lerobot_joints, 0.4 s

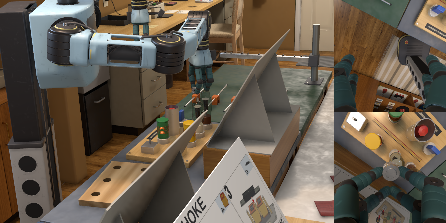R joints 82 8 -82 83 -99 97 150, 466 24 198, -1 -1 -100, -25 97 -1, 19, tips 18 -17 130, 19 19 131, -19 5 128, -19 -6 128. L joints 89 110 -70 146 -74 100 -53, 272 334 285, 0 0 -100, 0 -100 0, 112, tips 19 66 131, 19 -66 131, -19 -66 131, -19 66 131. Torso joints 758. Base. Camera 343 -1697 754, 0 94 -34, 100 -2 -5
{"right_j1.pos": 82.3, "right_j2.pos": 8.0, "right_j3.pos": -82.3, "right_j4.pos": 83.5, "right_j5.pos": -99.0, "right_j6.pos": 96.6, "right_j7.pos": 149.9, "right_grip.pos": 17, "right_thumb_x.pos": 18.5, "right_thumb_y.pos": -16.8, "right_thumb_z.pos": 129.9, "right_index_x.pos": 18.6, "right_index_y.pos": 18.8, "right_index_z.pos": 130.6, "right_middle_x.pos": -18.6, "right_middle_y.pos": 4.8, "right_middle_z.pos": 127.8, "right_ring_x.pos": -18.6, "right_ring_y.pos": -6.0, "right_ring_z.pos": 127.9, "left_j1.pos": 89.0, "left_j2.pos": 110.2, "left_j3.pos": -69.7, "left_j4.pos": 145.6, "left_j5.pos": -73.7, "left_j6.pos": 99.8, "left_j7.pos": -53.1, "left_grip.pos": 100, "left_thumb_x.pos": 18.6, "left_thumb_y.pos": 66.1, "left_thumb_z.pos": 131.0, "left_index_x.pos": 18.6, "left_index_y.pos": -66.1, "left_index_z.pos": 131.0, "left_middle_x.pos": -18.6, "left_middle_y.pos": -66.1, "left_middle_z.pos": 131.0, "left_ring_x.pos": -18.6, "left_ring_y.pos": 66.1, "left_ring_z.pos": 131.0, "t1.pos": 758.1, "forward.pos": 0.0, "left.pos": 0.0, "turn_left.pos": 0.0}

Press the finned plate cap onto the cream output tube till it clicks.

{"right_j1.pos": 81.7, "right_j2.pos": 4.3, "right_j3.pos": -83.2, "right_j4.pos": 78.9, "right_j5.pos": -100.3, "right_j6.pos": 94.7, "right_j7.pos": 148.5, "right_grip.pos": 4, "right_thumb_x.pos": 18.5, "right_thumb_y.pos": -2.8, "right_thumb_z.pos": 124.9, "right_index_x.pos": 18.6, "right_index_y.pos": -7.2, "right_index_z.pos": 118.6, "right_middle_x.pos": -18.6, "right_middle_y.pos": -10.3, "right_middle_z.pos": 119.6, "right_ring_x.pos": -18.6, "right_ring_y.pos": 9.0, "right_ring_z.pos": 120.0, "left_j1.pos": 89.0, "left_j2.pos": 110.3, "left_j3.pos": -69.7, "left_j4.pos": 145.6, "left_j5.pos": -73.6, "left_j6.pos": 99.8, "left_j7.pos": -53.1, "left_grip.pos": 100, "left_thumb_x.pos": 18.6, "left_thumb_y.pos": 66.1, "left_thumb_z.pos": 131.0, "left_index_x.pos": 18.6, "left_index_y.pos": -66.1, "left_index_z.pos": 131.0, "left_middle_x.pos": -18.6, "left_middle_y.pos": -66.1, "left_middle_z.pos": 131.0, "left_ring_x.pos": -18.6, "left_ring_y.pos": 66.2, "left_ring_z.pos": 131.0, "t1.pos": 758.1, "forward.pos": 0.0, "left.pos": 0.0, "turn_left.pos": 0.0}
